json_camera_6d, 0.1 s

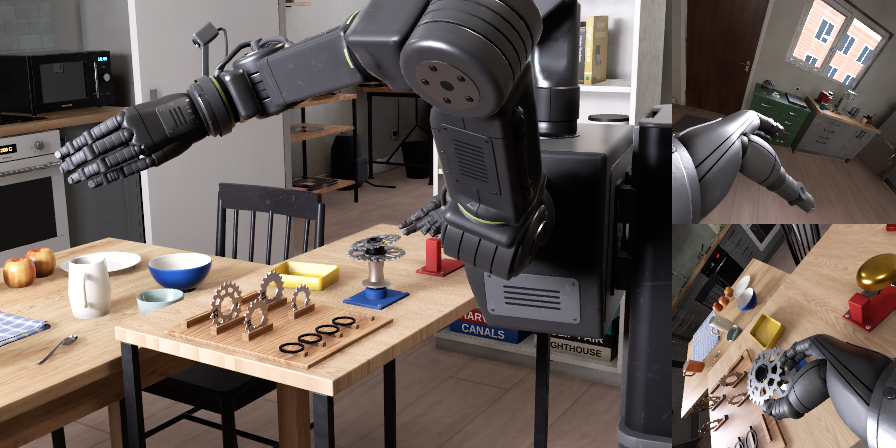R 147 -3 1818, -81 42 -41, -25 38 89, 48, tips 13 9 104, 20 69 105, 6 69 105, -9 34 55, -18 33 50. L -254 -79 978, -82 38 43, 37 -22 90, 81, tips 13 10 103, 18 -89 104, 3 -89 105, -11 -90 102, -24 -88 86. Base. Camera 567, -3 -97 -23
{"right": {"position": [0.147, -0.003, 1.818], "rotation": [-0.531, -0.824, 0.196, -0.253, 0.375, 0.892], "gripper": 0.048, "thumb": [0.013, 0.009, 0.104], "index": [0.020, 0.069, 0.105], "middle": [0.006, 0.069, 0.105], "ring": [-0.009, 0.034, 0.055], "little": [-0.018, 0.033, 0.050]}, "left": {"position": [-0.254, -0.079, 0.978], "rotation": [-0.434, -0.900, -0.040, 0.375, -0.221, 0.900], "gripper": 0.081, "thumb": [0.013, 0.010, 0.103], "index": [0.018, -0.089, 0.104], "middle": [0.003, -0.089, 0.105], "ring": [-0.011, -0.090, 0.102], "little": [-0.024, -0.088, 0.086]}, "base": [0.000, 0.000, 0.000]}

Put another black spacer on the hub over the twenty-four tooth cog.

{"right": {"position": [0.144, -0.008, 1.816], "rotation": [-0.554, -0.823, -0.127, -0.420, 0.144, 0.896], "gripper": 0.048, "thumb": [0.013, 0.009, 0.104], "index": [0.020, 0.069, 0.105], "middle": [0.006, 0.069, 0.105], "ring": [-0.009, 0.034, 0.055], "little": [-0.017, 0.033, 0.049]}, "left": {"position": [-0.254, -0.079, 0.978], "rotation": [-0.434, -0.900, -0.041, 0.374, -0.222, 0.900], "gripper": 0.081, "thumb": [0.013, 0.010, 0.103], "index": [0.018, -0.089, 0.104], "middle": [0.003, -0.089, 0.105], "ring": [-0.011, -0.090, 0.102], "little": [-0.024, -0.088, 0.086]}, "base": [0.000, 0.000, 0.000]}
